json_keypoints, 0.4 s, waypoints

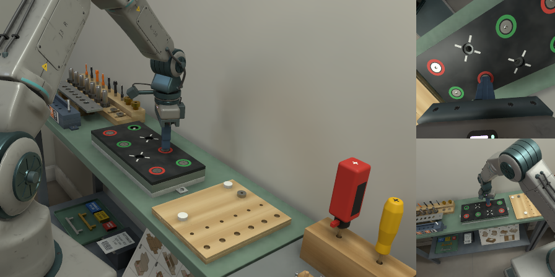R 589 186 61, 0 0 -100, 59 81 0, 0. Base. Camera -146 -526 552, 72 56 -42, 63 -77 6
{"arm": {"points": [589.1, 185.3, 181.2, 583.0, 177.8, 61.2, 594.8, 194.0, 61.3]}, "base": [0.0, 0.0, 0.000]}

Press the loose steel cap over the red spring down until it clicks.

{"arm": {"points": [589.3, 185.5, 167.5, 583.3, 178.1, 47.5, 595.0, 194.3, 47.5]}}
